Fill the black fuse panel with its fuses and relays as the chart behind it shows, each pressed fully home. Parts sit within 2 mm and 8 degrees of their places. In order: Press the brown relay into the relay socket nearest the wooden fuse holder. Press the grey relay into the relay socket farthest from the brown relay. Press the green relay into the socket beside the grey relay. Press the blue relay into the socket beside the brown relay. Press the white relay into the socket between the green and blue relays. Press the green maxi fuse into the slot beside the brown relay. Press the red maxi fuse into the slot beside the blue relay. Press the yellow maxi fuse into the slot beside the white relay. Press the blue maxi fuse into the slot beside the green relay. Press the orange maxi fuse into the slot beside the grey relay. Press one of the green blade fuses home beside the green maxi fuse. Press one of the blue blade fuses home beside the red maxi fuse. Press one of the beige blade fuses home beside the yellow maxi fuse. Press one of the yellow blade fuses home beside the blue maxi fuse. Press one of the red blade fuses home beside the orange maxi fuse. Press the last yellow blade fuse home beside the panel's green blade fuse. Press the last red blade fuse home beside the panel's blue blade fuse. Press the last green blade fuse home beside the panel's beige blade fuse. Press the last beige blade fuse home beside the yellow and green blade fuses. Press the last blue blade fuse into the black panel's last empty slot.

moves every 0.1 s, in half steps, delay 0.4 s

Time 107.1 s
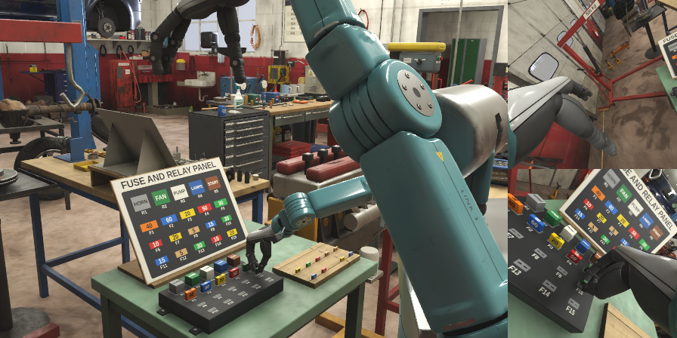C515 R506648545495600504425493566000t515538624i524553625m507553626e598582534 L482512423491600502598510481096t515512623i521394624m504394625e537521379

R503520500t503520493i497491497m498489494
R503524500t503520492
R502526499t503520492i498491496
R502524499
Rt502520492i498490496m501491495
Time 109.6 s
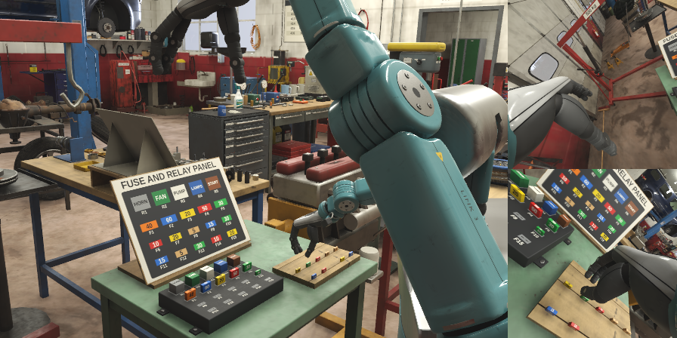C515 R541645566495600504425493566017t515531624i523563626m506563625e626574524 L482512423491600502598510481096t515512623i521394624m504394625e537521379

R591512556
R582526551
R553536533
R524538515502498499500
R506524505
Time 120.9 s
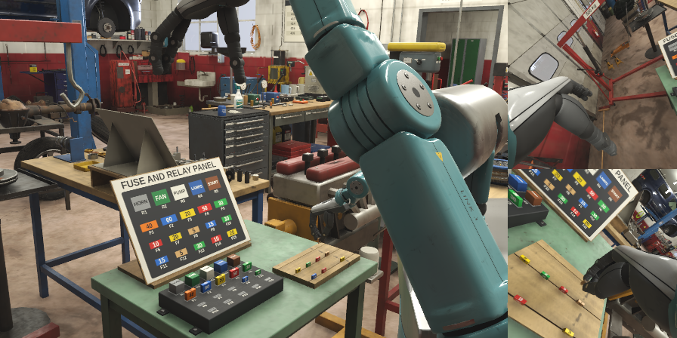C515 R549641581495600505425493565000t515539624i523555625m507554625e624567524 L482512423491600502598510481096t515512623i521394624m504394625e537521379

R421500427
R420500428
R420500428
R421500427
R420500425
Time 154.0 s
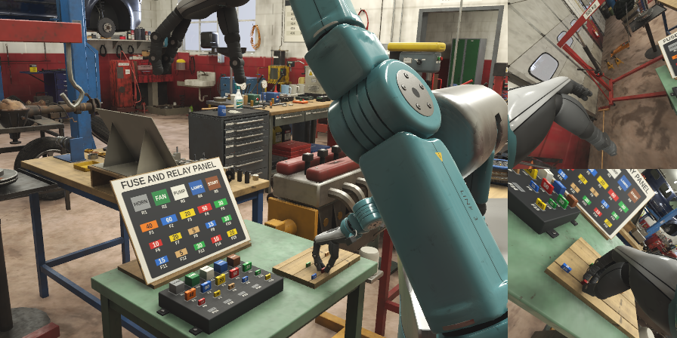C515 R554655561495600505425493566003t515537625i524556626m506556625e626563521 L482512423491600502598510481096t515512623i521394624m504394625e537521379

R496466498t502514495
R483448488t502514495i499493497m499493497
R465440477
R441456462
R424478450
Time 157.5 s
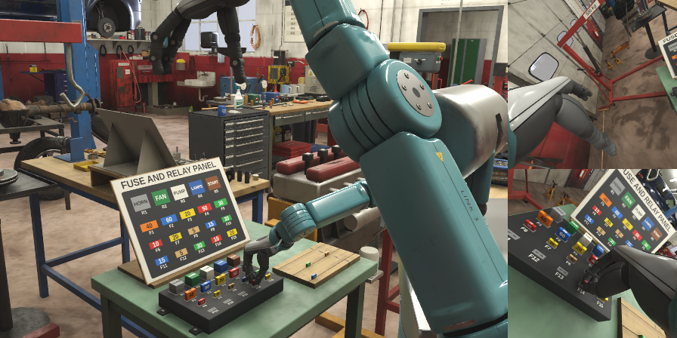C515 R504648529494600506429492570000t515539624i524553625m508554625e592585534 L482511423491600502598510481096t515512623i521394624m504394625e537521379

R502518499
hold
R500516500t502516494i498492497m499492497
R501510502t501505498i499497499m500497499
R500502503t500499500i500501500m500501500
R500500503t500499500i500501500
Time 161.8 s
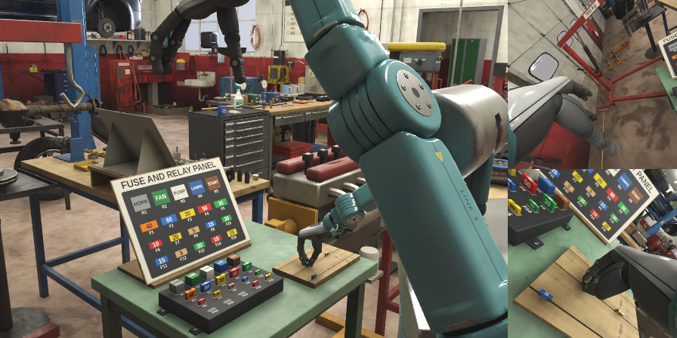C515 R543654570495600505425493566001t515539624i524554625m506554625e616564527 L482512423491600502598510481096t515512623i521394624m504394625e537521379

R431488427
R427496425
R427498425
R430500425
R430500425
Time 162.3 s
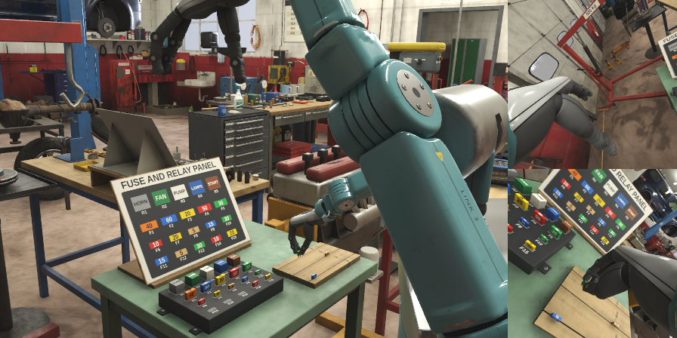C515 R534642560495600505425493566000t515539624i524554625m506555625e617560526 L482512423491600502598510481096t515512623i521394624m504394625e537521379

R430500425
R429502424
R430502425
R434508430
R441516437
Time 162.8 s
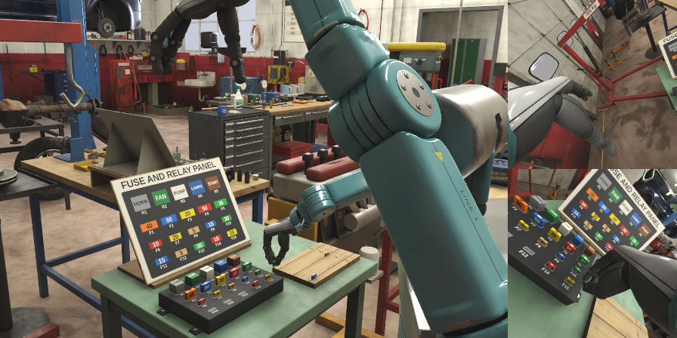C515 R514641538495600505425493566000t515539624i524554625m506555625e602575533 L482512423491600502598510481096t515512623i521394624m504394625e537521379

R462526456
R481528479
R495520494
hold
hold
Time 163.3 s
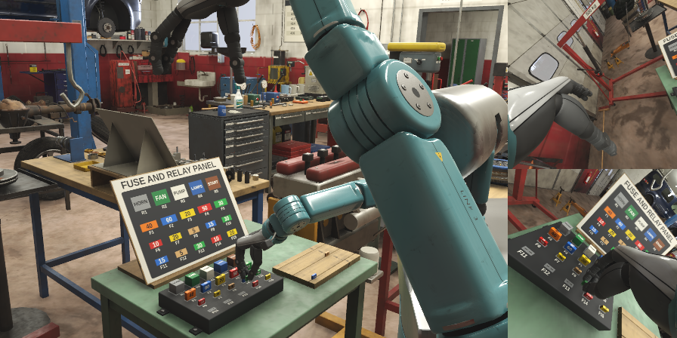C515 R497644520495600505425493566000t515539624i524554625m506555625e584592534 L482512423491600502598510481096t515512623i521394624m504394625e537521379

hold
R499502498
R499506498
R500510497e497496500
R502512499
R500510500
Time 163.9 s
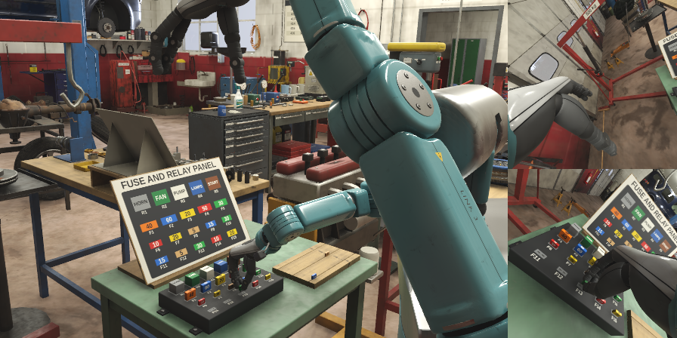C515 R496647519495600505425493566000t515539624i524554625m506555625e582593533 L482512423491600502598510481096t515512623i521394624m504394625e537521379

hold
R501508502
hold
Rt502515494i499492497m500493497
R502512499t503519492i498490496m499491496
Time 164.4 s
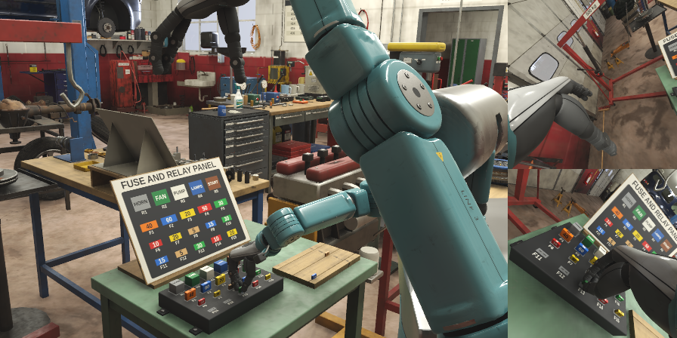C515 R495648519494600505425492566000t515539624i524554625m506554625e582593533 L482511423491600502598510481096t515512623i521394624m504394625e537521379

R503518500
R503522500t503519492
R503524500
R502524499
hold
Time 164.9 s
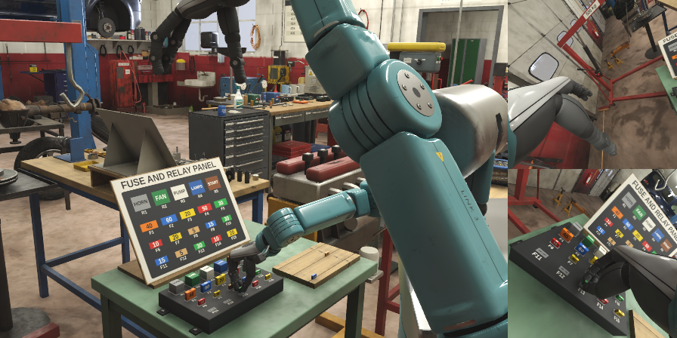C515 R495649519494600505425492566000t515539624i524554625m506554625e582593533 L482511423491600502598510481096t515512623i521394624m504394625e537521379

hold
R500508500t501510497i499495498m500495498
R498502501t500499500i500499500m500499500
R498498501i500501500m500501500
R500494500t500499500i500502500m500502500
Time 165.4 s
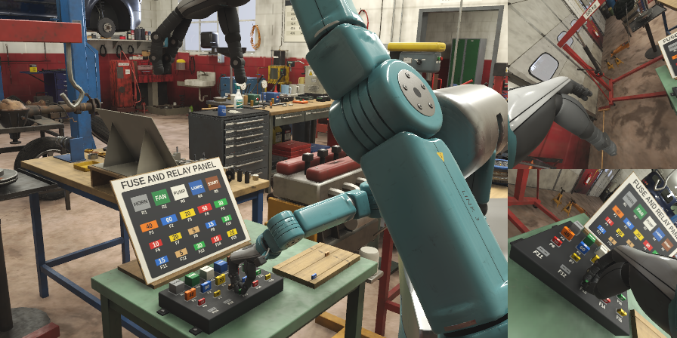C515 R495650519494600505425492566000t515540623i524554625m506554625e582593533 L482511423491600502598510481096t515512623i521394624m504394625e537521379

R504482505t500499500i500503500m500503500
R512472516t500498500i500503500m500503500
R536476540t500497500i500503500m500503500
R560488565t500498500i500503500
R574496580t501496500i500505500m500504500
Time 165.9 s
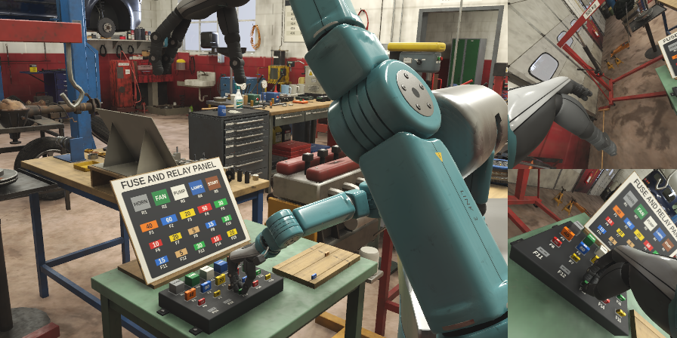C515 R496648519495600505425493566005t515537624i524556625m506557625e582593533 L482512423491600502598510481096t515512623i521394624m504394625e537521379

R578498582
R576500583
R577500584t500498500
R577500584m501501500e559444475
R577498584e549454475
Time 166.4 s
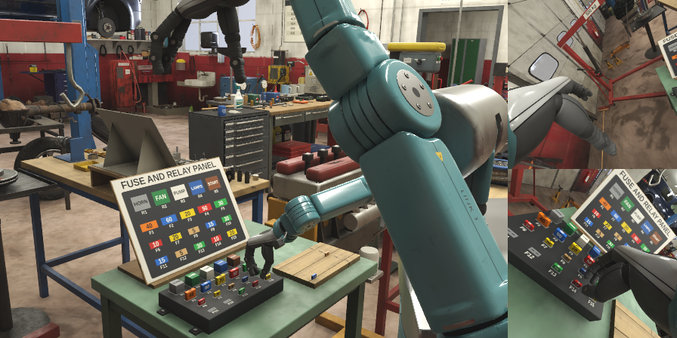C515 R510645535495600505425493566014t515532624i524562625m506562625e600577533 L482512423491600502598510481096t515512623i521394624m504394625e537521379

R576500583
R579500583
R577500584
R574500580499498498500
R557500562
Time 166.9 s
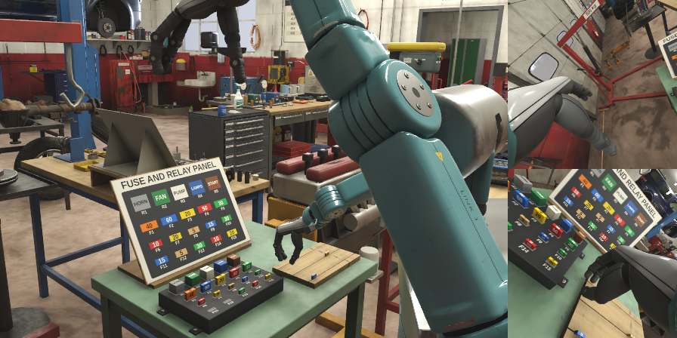C515 R528645555495600505425493566017t515531624i524563625m507563625e613565529 L482512423491600502598510481096t515512623i521394624m504394625e537521379

R538500544e476470498
R531498537503502500500e466472498
R531498537
R531502534500500500500e434468503
R540512545
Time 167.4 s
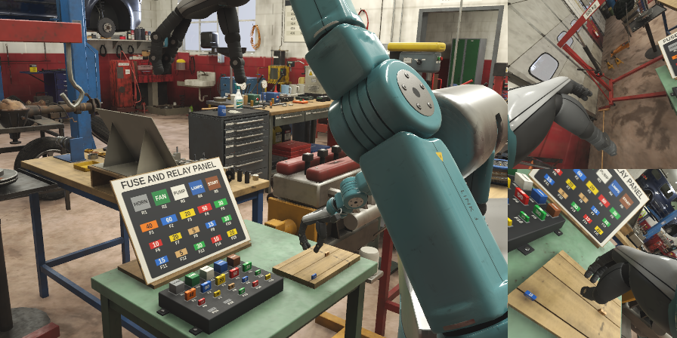C515 R546645574495600504424494565017t515531624i524563625m507563625e613553525 L482512423491600502598510481096t515512623i521394624m504394625e537521379

R554524557
R545536546
R523538523
R505526506
hold
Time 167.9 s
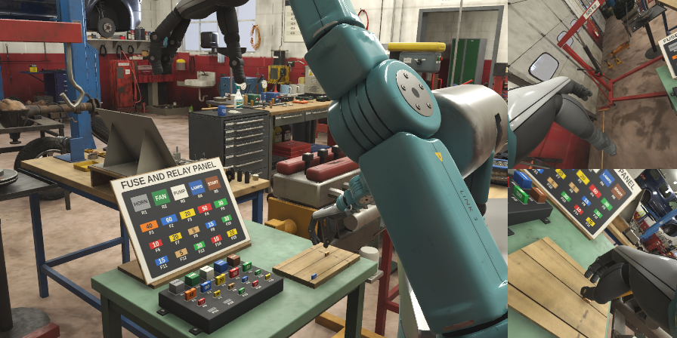C515 R556646585495600505424493565017t515531624i524563625m507563625e600546525 L482512423491600502598510481096t515512623i521394624m504394625e537521379

R500502500
hold
hold
R498506501
R500512503t500501500i500498500m500498500
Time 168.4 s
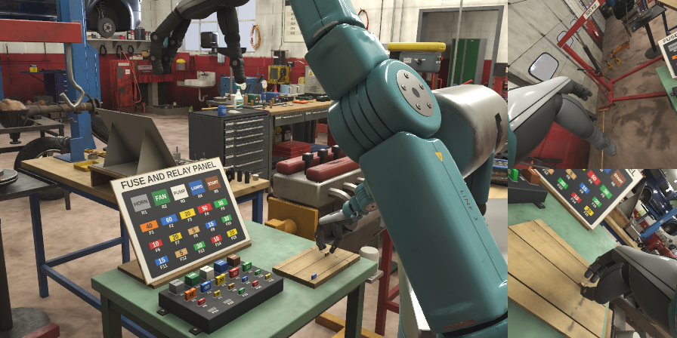C515 R560652589495600505425493565017t515531624i524563625m507563625e598553529 L482512423491600502598510481096t515512623i521394624m504394625e537521379

R501514502t500504500i500495500m500496500
R501512502500502500500m500496500
R500508500i500495500m500495500
R500504500t500503500i500495500m500495500
Rt500503500i500494500m500495500
Rt500503500i499494500m500495500
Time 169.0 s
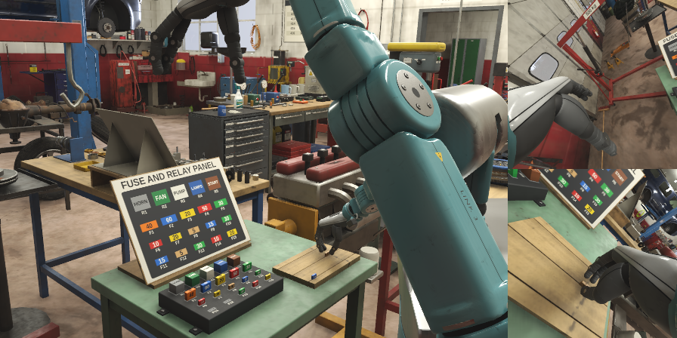C515 R560655590495600505425493565012t515533624i524560626m507560625e599555529 L482512423491600502598510481096t515512623i521394624m504394625e537521379

Rt500503500m500495500
R500498500t500503499i499498499m499499499
R500484500t501508497i499496498m499498498
R498466497t501513495i498494497m499496497
R484446482t501512496
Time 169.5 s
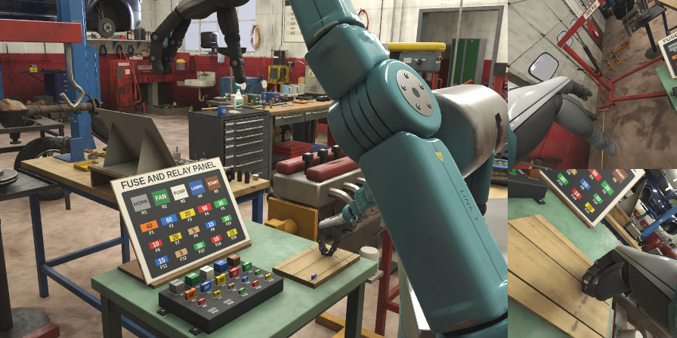C515 R560655590495600505425493566003t515536624i524554626m507554625e599556529 L482512423491600502598510481096t515512623i521394624m504394625e537521379

R468436464m500494497
R451448446
R439472433
R439490431
R442498434
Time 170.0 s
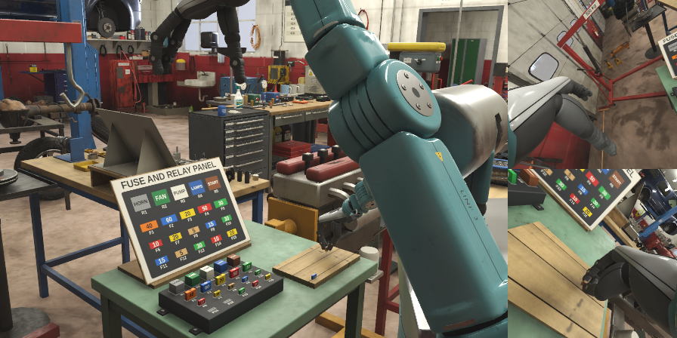C515 R559649588495600505425493566001t515538623i523553625m506554625e598550527 L482512423491600502598510481096t515512623i521394624m504394625e537521379

R443500435
R436502430
R430500425
R428500422
R426500420
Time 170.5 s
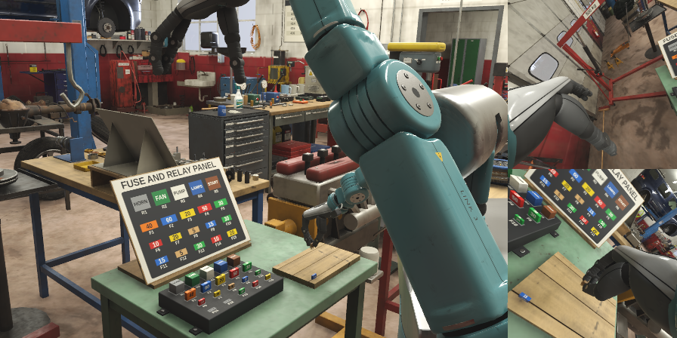C515 R545641572495600505425493566001t515537624i523553625m507553625e611549523 L482512423491600502598510481096t515512623i521394624m504394625e537521379

R426500420
R426500420
R426502420
R426502420
R429500421
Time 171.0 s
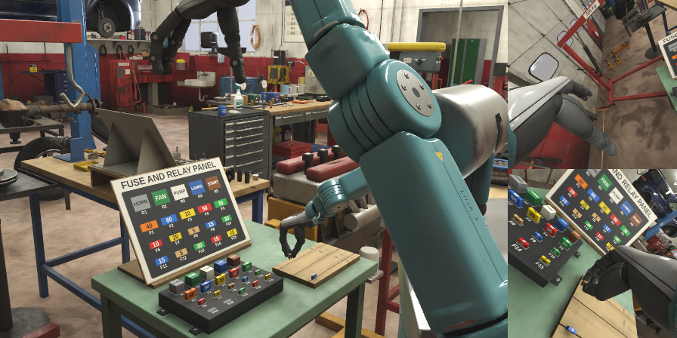C515 R525641551495600505425493566001t515537624i523553625m507553625e610563529 L482512423491600502598510481096t515512623i521394624m504394625e537521379

R429500421500498500500
R428502419
R428502422
R430508425e404576480
R439516433
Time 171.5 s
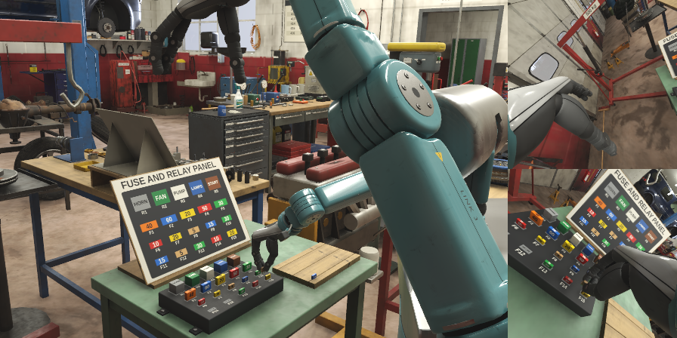C515 R506641530495600505425493566001t515537624i523553625m507553625e593583534 L482512423491600502598510481096t515512623i521394624m504394625e537521379

R460526455
R481530479
R495520494
hold
hold
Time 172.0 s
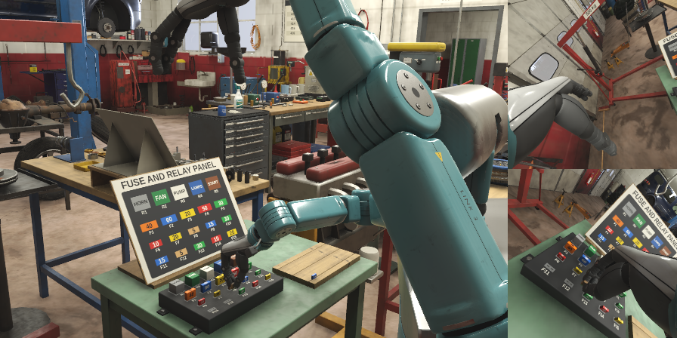C515 R488644511495600505425493565001t515537624i523553625m507553625e572602530 L482512423491600502598510481096t515512623i521394624m504394625e537521379

R500500500500502500500
R500502500500506500500
R500504500500510500500
R500510500
R501514502
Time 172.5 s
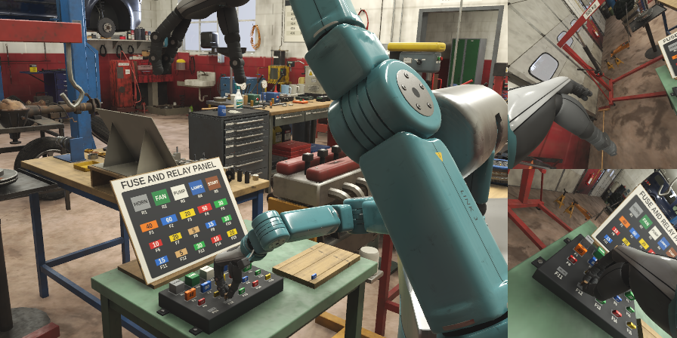C515 R487647509495600505425493566001t515537624i523553625m507553625e571603529 L482512423491600502598510481096t515512623i521394624m504394625e537521379

hold
hold
hold
R502514499t501514496i499493498m499493497
R502518499t502518494i499491497m499491496
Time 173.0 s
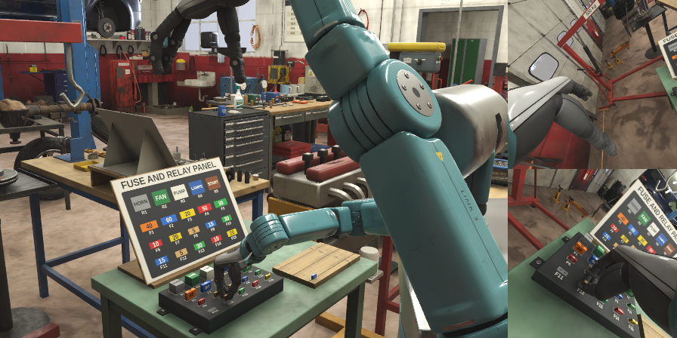C515 R487648509495600505428493569000t515538624i523552625m507553625e570605528 L482511423491600502598510481096t515512623i521394624m504394625e537521379

R503522500t502518493i498491496
R503526500
hold
Ri497490496
hold
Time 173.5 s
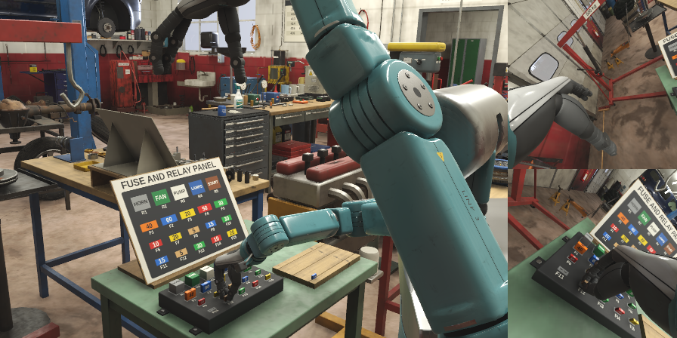C515 R487649509494600505428492569000t515538624i524552626m507553625e570605528 L482511423490600502598510481096t515512623i521394624m504394625e537521379

hold
R500510500t501509497i499494498m499495498
R498502501t501500500i501500500m500499500
R498500501t500499500i500501500m500501500
R500496500t500499500i500502500m500502500
R505482504t500499500i500503500m500503500
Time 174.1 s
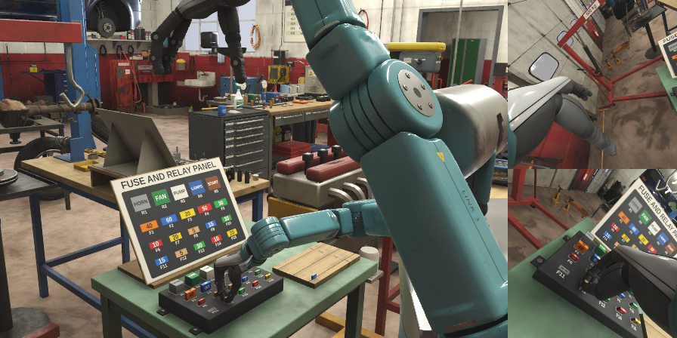C515 R487650509494600505428492569000t515539623i523553626m507554625e570605528 L482511423491600502598510481096t515512623i521394624m504394625e537521379

R516470511t500498500i500503500m500503500
R544476532t500497500i500504500m500504500
R572488551500498500500i500504500
R587496564t500496501i500506500m500505500
R591498566500498500500
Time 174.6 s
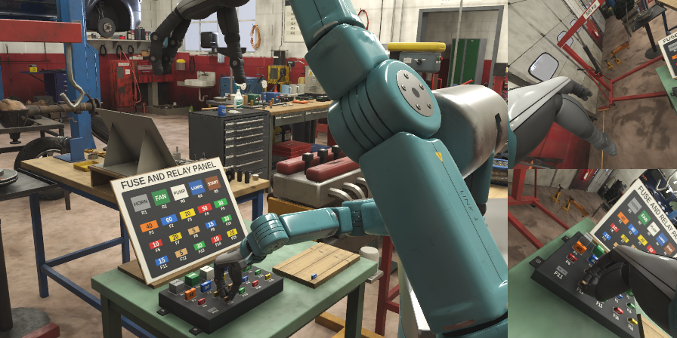C515 R488646510495600505428493569006t515536624i523556626m507557625e571604529 L482512423491600502598510481096t515512623i521394624m504394625e537521379

R593500565500498500500m499503500
R593500565499496498500i501501500
R592500568e581388474
R592498568500498500500
R592498568
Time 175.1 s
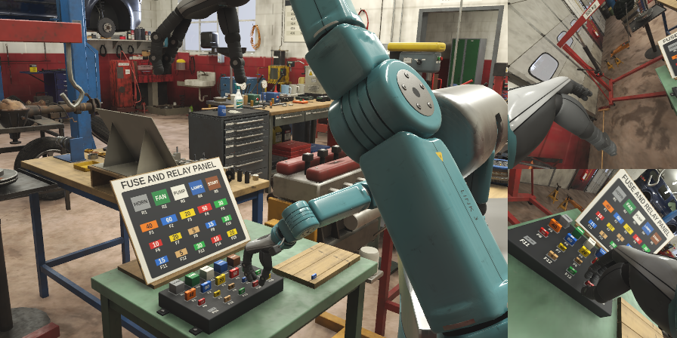C515 R510645526495600506427492568017t515531625i523563626m507563625e596580534 L482512423491600502598510481096t515512623i521394624m504394625e537521379

R591502566500498500500
R586512563
R577524554499498498500
R550536535
R522538516
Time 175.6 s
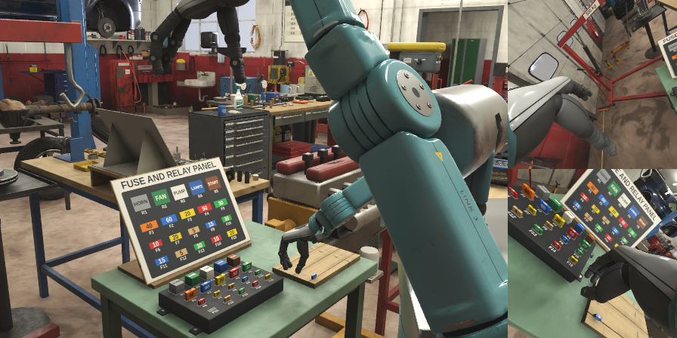C515 R532645542495600505426492566018t515530625i524563626m506563625e612559527 L482512423491600502598510481096t515512623i521394624m504394625e537521379

R505526504
hold
hold
hold
hold
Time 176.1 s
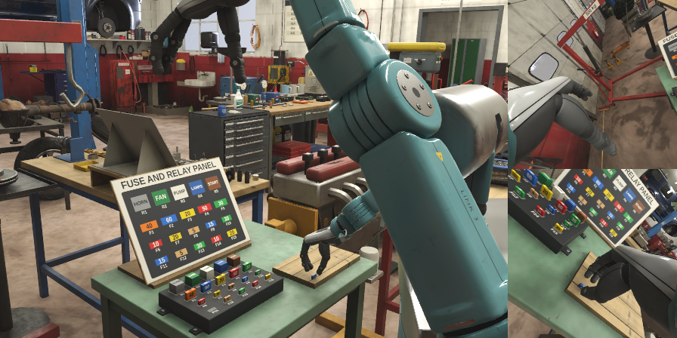C515 R545652551495600504425493565018t515530625i524563626m506563625e619556523 L482512423491600502598510481096t515512623i521394624m504394625e537521379

hold
R498506501
R500512503t501504500i500496500m500497500
R500514503t501506500i500494500m500495500
R500512500t500506500i500494500m500495500
R500508500t500506500i500494500m500495500
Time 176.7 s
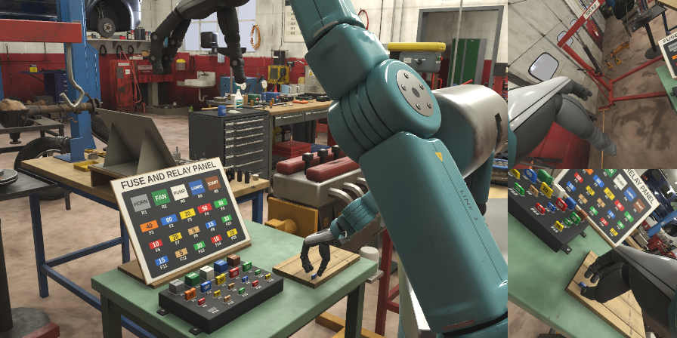C515 R545653551495600505425493565018t515530625i524563626m506563625e618557524 L482512423491600502598510481096t515512623i521394624m504394625e537521379

Rt500505500i500494500m500495500
Rt500506500i499494500m500495500
Rt500501499i499498499
Rt501508497i499496498m500498498
R500498500t501513495i498494497m500497497
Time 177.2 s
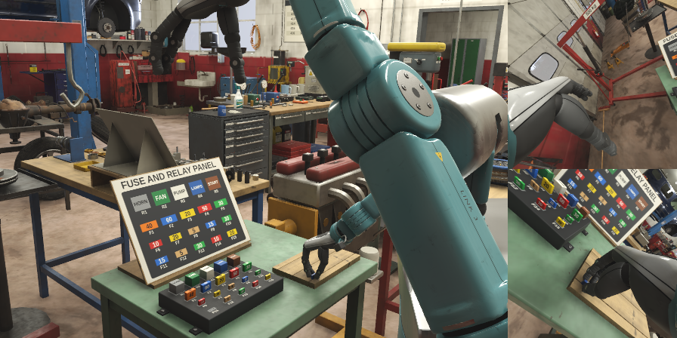C515 R545655552495600505425493566004t515537625i524556626m506557626e618559525 L482512423491600502598510481096t515512623i521394624m504394625e537521379

R500484500t502518494i499495497m500496497
R498464497i499495497
R481444485i499495497
R461436469t503516495i499496498m499494498
R439450453
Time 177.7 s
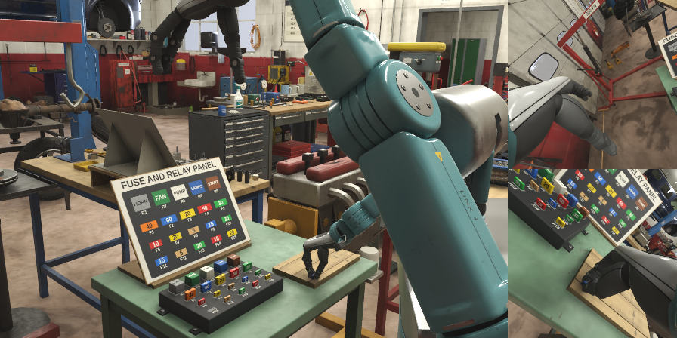C515 R545654552495600505425493566001t515538625i524552626m506554625e618558524 L482512423491600502598510481096t515512623i521394624m504394625e537521379

R425472442
R417490435
R416498433
R415500434
R415502434
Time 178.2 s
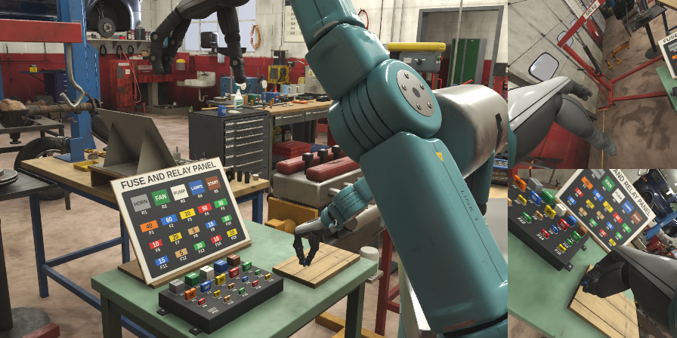C515 R536642544495600505425493566000t514538625i524551626m506556626e616551523 L482512423491600502598510481096t515512623i521394624m504394625e537521379

R415502434
R417500435
R417500435501500502500
R415500434
R415500434e391600470
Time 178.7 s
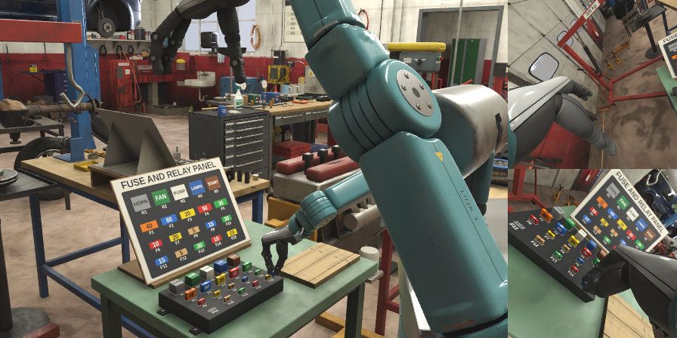C515 R511642525496600504425494566000t514538625i524551626m506556626e598576534 L482512423490600502598510481096t515512623i521394624m504394625e537521379

R416502433e392576461
R420508435e400558455
R429516444t505516495i499497498m500493497
R454526462
R477530480
